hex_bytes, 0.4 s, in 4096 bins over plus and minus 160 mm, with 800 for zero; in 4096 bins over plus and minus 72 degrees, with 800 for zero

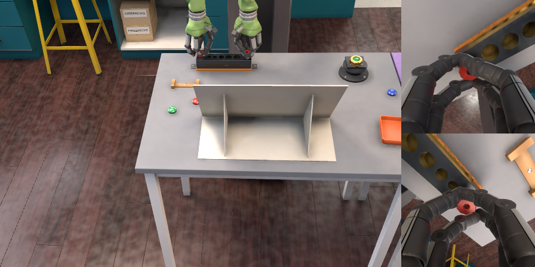R -66 1031 1437, -1 100 -1, -71 -1 -71, 0, tips 18 -10 147, 18 -3 143, -18 17 150, -18 9 140. L 108 1033 1426, 0 100 0, -78 0 63, 0, tips 20 -5 140, 18 -11 148, -18 2 143, -18 9 148. Base. Camera 1961, -4 71 70, 100 6 0

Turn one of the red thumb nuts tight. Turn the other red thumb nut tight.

80F8107F17FE7FC966FFF80286A79680077A76380076D7438008707788067DF7EE8077FF95CFFF8008008008008008008008008008007F47F5800800800
